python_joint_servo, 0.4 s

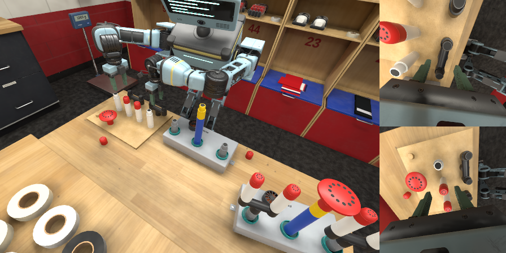R joints 133 60 -87 113 -81 99 -31, 472 -300 197, 0 0 -100, -99 10 0, 57. L joints 123 -8 -89 90 90 -91 1, 394 -134 116, 0 0 -100, -99 12 0, 57. Torso joints 306. Base. Camera 1063 332 705, -67 -26 -70, -42 90 7
right.servo_j([2.327, 1.053, -1.516, 1.974, -1.410, 1.721, -0.532])
right.gripper.move(0.057)
left.servo_j([2.153, -0.145, -1.554, 1.564, 1.564, -1.589, 0.019])
left.gripper.move(0.057)
torso.move(0.306)
base.move(0.000, 0.000, 0.000)

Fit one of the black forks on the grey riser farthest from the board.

right.servo_j([2.326, 1.054, -1.516, 1.972, -1.411, 1.722, -0.533])
left.servo_j([2.124, -0.144, -1.578, 1.563, 1.536, -1.569, 0.018])
